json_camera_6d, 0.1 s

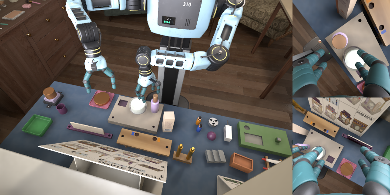R -193 -48 737, 9 86 50, -97 19 -14, 89, tips 19 -53 131, 19 53 131, -19 53 131, -19 -53 131. L 13 -17 876, 11 72 69, -76 51 -41, 77, tips 18 46 132, 19 -48 131, -19 -45 131, -19 45 131. Base. Camera 792, 0 -63 -77
{"right": {"position": [-0.193, -0.048, 0.737], "rotation": [0.215, 0.468, -0.857, -0.972, 0.186, -0.142], "gripper": 0.089, "thumb": [0.019, -0.053, 0.131], "index": [0.019, 0.053, 0.131], "middle": [-0.019, 0.053, 0.131], "ring": [-0.019, -0.053, 0.131]}, "left": {"position": [0.013, -0.017, 0.876], "rotation": [0.643, 0.478, -0.598, -0.758, 0.506, -0.412], "gripper": 0.077, "thumb": [0.018, 0.046, 0.132], "index": [0.019, -0.048, 0.131], "middle": [-0.019, -0.045, 0.131], "ring": [-0.019, 0.045, 0.131]}, "base": [0.000, 0.000, 0.000]}

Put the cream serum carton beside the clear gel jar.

{"right": {"position": [-0.193, -0.048, 0.737], "rotation": [0.215, 0.468, -0.857, -0.972, 0.185, -0.143], "gripper": 0.089, "thumb": [0.018, -0.053, 0.132], "index": [0.019, 0.052, 0.131], "middle": [-0.019, 0.052, 0.131], "ring": [-0.019, -0.053, 0.131]}, "left": {"position": [0.015, -0.033, 0.856], "rotation": [0.500, 0.524, -0.690, -0.860, 0.392, -0.326], "gripper": 0.076, "thumb": [0.018, 0.046, 0.132], "index": [0.019, -0.046, 0.131], "middle": [-0.019, -0.046, 0.131], "ring": [-0.019, 0.046, 0.131]}, "base": [0.000, 0.000, 0.000]}
